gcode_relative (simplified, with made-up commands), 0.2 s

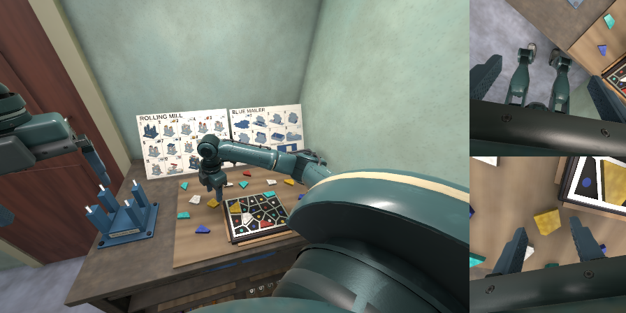R 456 -267 75, -1 0 -100, -100 1 1, 54. L 415 44 336, 0 0 -100, 0 -100 0, 110. Base. Head -41 35. Camera 96 -58 533, 62 -54 -57, -66 -75 0

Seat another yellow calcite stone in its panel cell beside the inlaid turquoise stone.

T1 G91 G1 X0.8 Y0.1 Z-3.1 A0.0 B0.0 C-0.4 S54.2
